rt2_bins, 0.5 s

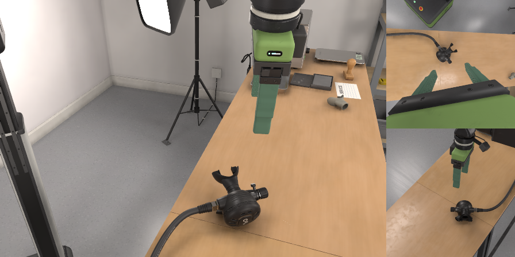R 432 608 266, -16 9 -98, -84 51 18, 83. Camera 825 302 525, -77 36 -52, 43 90 0

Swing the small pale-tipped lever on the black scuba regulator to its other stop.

0 128 128 106 128 128 128 63
